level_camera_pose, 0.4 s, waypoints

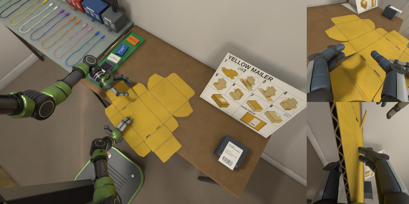R -152 955 274, 61 11 79, 6 -99 9, 0, tips 0 -7 144, 12 7 147, -12 7 147. L -162 866 440, 87 48 -10, -5 -13 -99, 63, tips 0 41 145, 12 -39 146, -12 -40 146. Base. Camera 1757, -1 93 38, 100 2 0
R462739319561511579506401509000t500500500i500500500m500500500 L460717360587548490495487401063t500500500i500500500m500500500 B500500500

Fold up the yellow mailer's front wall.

R462739319561511579507401509000t500522487i500481490m500484494 L467724345555583508524493403063i500499500
